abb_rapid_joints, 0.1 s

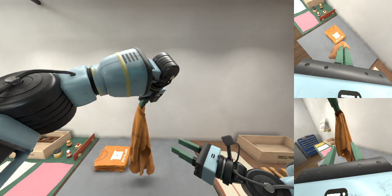R joints 127 60 -125 135 -39 -27 -48, 453 -97 410, 63 77 0, 77 -63 0, 47. L joints 135 0 -96 61 -100 105 91, 569 51 536, 52 40 -75, 62 -79 1, 3. Torso joints 499. Base. Head 3 14. Camera 132 5 675, 97 5 -24, 5 -100 0
T_ROB_R: MoveAbsJ [126.9,59.5,-124.9,134.8,-39.0,-27.0,-48.2], vmax, fine, tool0;
T_ROB_R: g_MoveTo 46.7;
T_ROB_L: MoveAbsJ [135.4,-0.2,-96.3,61.4,-100.0,104.6,91.4], vmax, fine, tool0;
T_ROB_L: g_MoveTo 3.1;
Set_torso [499.0];
Set_base [0.0,0.0,0.0];
Set_head [3.1,14.0];

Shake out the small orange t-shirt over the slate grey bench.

T_ROB_L: g_MoveTo 5.4;
Set_base [-0.1,0.0,0.0];
Set_head [3.1,14.1];
